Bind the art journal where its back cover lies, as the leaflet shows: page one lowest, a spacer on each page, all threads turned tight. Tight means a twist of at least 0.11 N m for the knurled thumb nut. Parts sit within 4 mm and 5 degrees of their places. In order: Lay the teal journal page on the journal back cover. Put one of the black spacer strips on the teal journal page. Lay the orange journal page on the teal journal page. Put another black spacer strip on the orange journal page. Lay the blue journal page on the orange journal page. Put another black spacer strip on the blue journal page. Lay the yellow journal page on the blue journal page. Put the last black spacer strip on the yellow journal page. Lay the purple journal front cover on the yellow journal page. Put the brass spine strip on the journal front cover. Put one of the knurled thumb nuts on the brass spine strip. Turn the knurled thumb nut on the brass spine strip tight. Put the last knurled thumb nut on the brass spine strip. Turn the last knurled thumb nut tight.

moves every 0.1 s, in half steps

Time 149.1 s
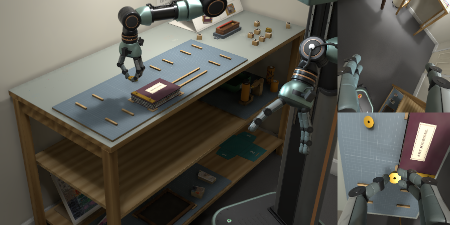C532 R466730672500600500592500461014t500484645i512515646m488515646e541663698 L572685509463577449409460506126t500575645i512426647m488426647e666616516

R525498465500414500500
R522500471500426500500
R515498480500446500500
R510498487500466500500
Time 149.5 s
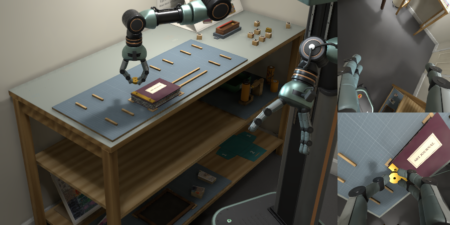C532 R469730666500600500600500508014t500484645i512515646m488515646e544665694 L572685509463577449409460506126t500575645i512426647m488426647e666616516

R505498495500484500500
hold
hold
R502500502
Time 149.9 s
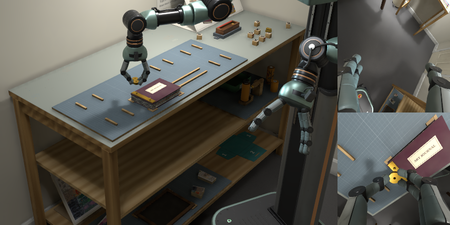C532 R470730665500600500598500519014t500484645i512515646m488515646e544665693 L572685509463577449409460506126t500575645i512426647m488426647e666616516

R501510504
R501522504
R501530504
R502530502498500500500
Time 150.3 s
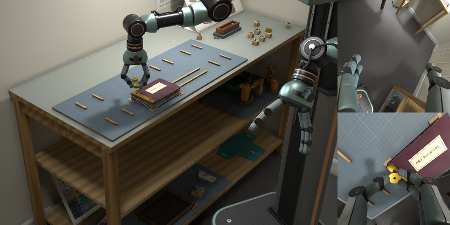C532 R470735665500600500598500519014t500484645i512515646m488515646e544665692 L572685509463577449409460506126t500575645i512426647m488426647e666616516

R502524502
R502516502
R502510502
R500506502
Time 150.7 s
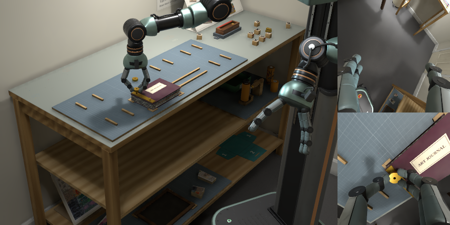C532 R470739665500600500598500519014t500484645i512515646m488515646e544665692 L572685509463577449409460506126t500575645i512426647m488426647e666616516

R500504502
R502506502
R502506502
hold
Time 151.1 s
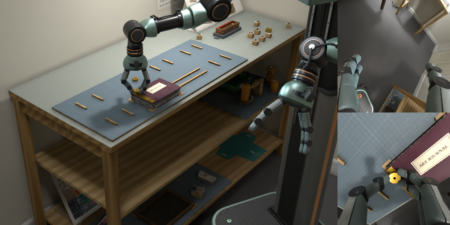C532 R470740665500600500598500519014t500484645i512515646m488515646e544665691 L572685509463577449409460506126t500575645i512426647m488426647e666616516

R502500502
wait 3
R500500500500522500500t500514494i500489496m500489496
R500500500500548500500t500521490i500484494m500484493
R502500500500574500500m500483493
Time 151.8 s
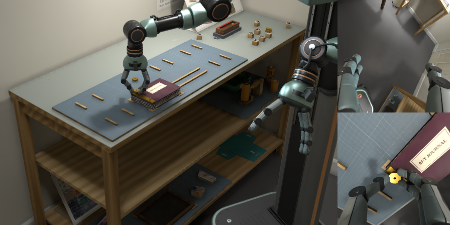C532 R470740665500600500600500503013t500484645i512515646m488515646e543665691 L572685509463577449409460506126t500575645i512426647m488426647e666616516

R502500502500592500500t500521490i500483493
R502500502500608500500
R502498502500616500500
R502498502500620500500
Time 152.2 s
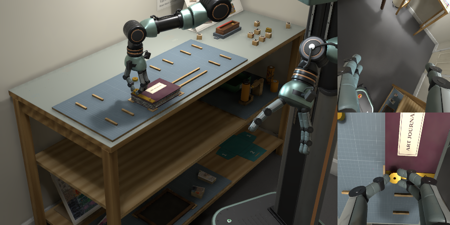C532 R470740666500600500583500444013t500484645i512514646m488514646e544665691 L572685509463577449409460507126t500575645i512426647m488426647e666616516

R504500503500622500500
R504500503500624500500
R504500503500622500500
R504498501500624500500
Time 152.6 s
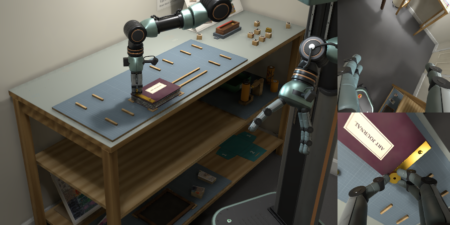C532 R471740666500600500501500400013t500484645i512514646m488514646e544665692 L572685509463577449409460506126t500575645i512426647m488426647e666616516

R504498501500624500500
R504500501500624500500
R504500501500624500500
R504498501500622500500
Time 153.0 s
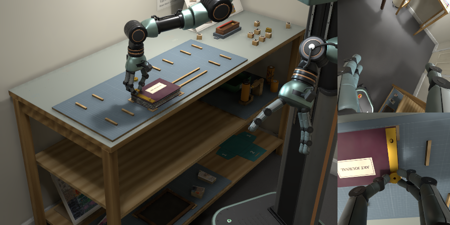C532 R471740666500600500425500434013t500484645i512514646m488514646e544665692 L572685509463577449409460506126t500575645i512426647m488426647e666616516

R504500499500624500500
R502500498500624500500
R502500498500626500500
R502500498500626500500
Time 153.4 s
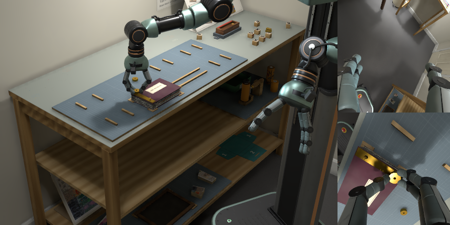C532 R471740665500600500401500516013t500484645i512514646m488514646e545665691 L572685509463577449409460506126t500575645i512426647m488426647e666616516

R500498498500622500500
R500498498500624500500
R500500500498622500500
R500500500498626500500
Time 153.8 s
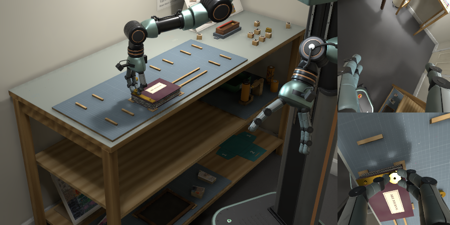C532 R471740665500600500448500585013t500485645i512514646m488514646e544665691 L572685509463577449409460506126t500575645i512426647m488426647e666616516

R500498500500626500500
R500498500500624500500
R500500500500624500500
R500500502500622500500
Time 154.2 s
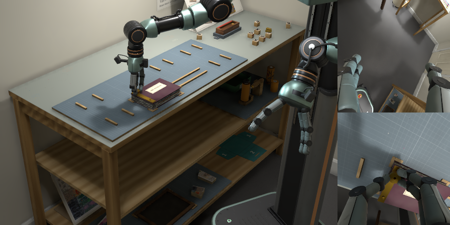C532 R471740665500600500533500594013t500485645i512514646m488514646e544665691 L572685509463577449409460506126t500575645i512426647m488426647e666616516

R500498502500618500500
R500500502500596500500
R500500502500566500500
R500498502500534500500
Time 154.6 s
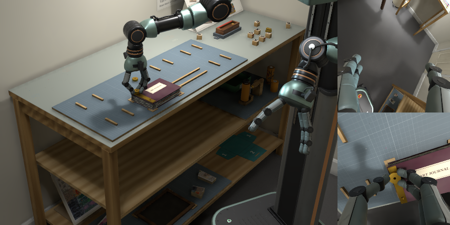C532 R470740665500600500585500553013t500485645i512514646m488514646e544665691 L572685509463577449409460506126t500575645i512426647m488426647e666616516

hold
hold
hold
R502500500500496500500t500511496i500492497m500491497
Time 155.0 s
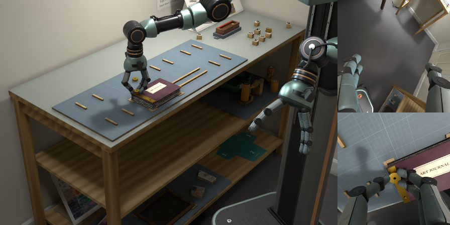C532 R470740665500600500587500549013t500485645i512514646m488514646e543665691 L572685509463577449409460506126t500575645i512426647m488426647e666616516

R502500500500492500500t500499500i500499500m500499500
R502500500500478500500t500498500i500501500m500501500
R502500500500458500500t500497500i500502500m500503500
R502500500500426500500t500497500i500503500m500504500
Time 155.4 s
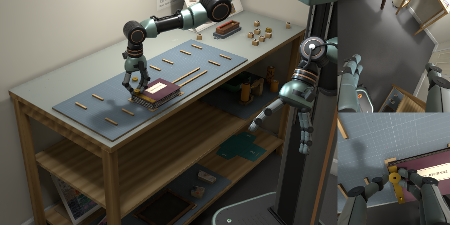C532 R471740665500600500574499567018t500481645i512517646m488516646e543665691 L572685509463577449409460506126t500575645i512426647m488426647e666616516

R502500500500400500500t500495500i500505500m500506500
R502498500498386502500i500505500m500507500
R504498503498384500500m500505500
R506498503500384500500m500502500
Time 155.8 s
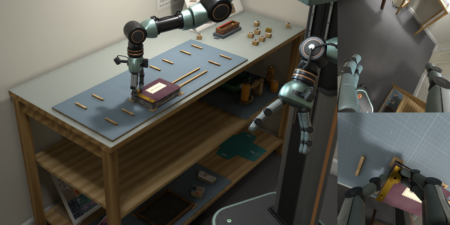C532 R471740665500600500505500600029t500477645i512522647m488523646e544665691 L572685509463577449409460506126t500575645i512426647m488426647e666616516

R504498503500382500500
R504498503498382500500
R501498504498382500500
R501498504500384500500
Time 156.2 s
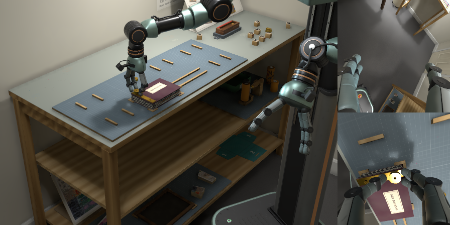C532 R471740665500600500430501571029t500477645i512523647m488523646e544665691 L572685509463577449409460506126t500575645i512426647m488426647e666616516

R501498504500382502500
R504498503500382500500
R503500505500382500500
R501500504500382500500
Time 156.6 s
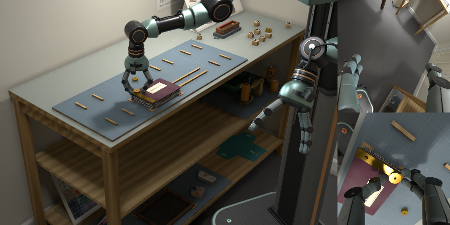C532 R471740665500600500400500496029t500477645i512523647m488523646e545665691 L572685509463577449409460506126t500575645i512426647m488426647e666616516

R499500504498384500500
R499498504498384500500
R499498504500386500500
R499498504500382500500
